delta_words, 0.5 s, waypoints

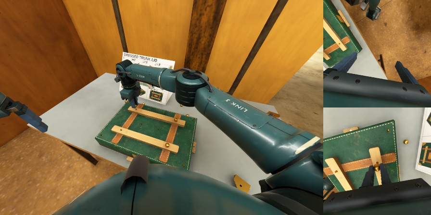R -150 416 438, 1 100 -1, 34 0 94, 18. L -375 243 138, 0 100 1, -87 0 -49, 110. Base. Head -10 45. Camera 547, 0 71 71, 100 0 0

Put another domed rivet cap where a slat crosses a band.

R right 1 down 5 tipaway 0 close 18 L right 0 B500500500 E500500
